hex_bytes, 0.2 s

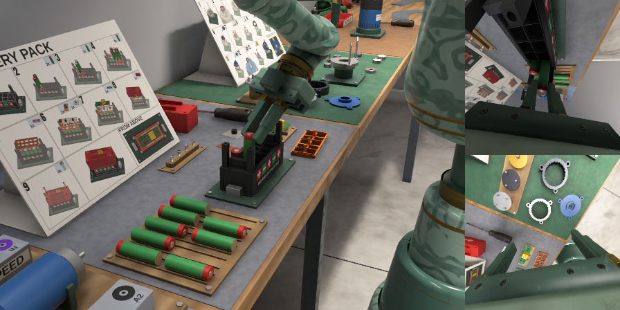R 193 263 1294, 0 100 0, 98 0 20, 110. L 37 359 855, -54 70 -47, 65 -1 -76, 20. Base. Camera 467, 0 42 91, 100 0 0

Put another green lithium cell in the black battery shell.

80080080080080080000088E7FC88F800800800E47800800800
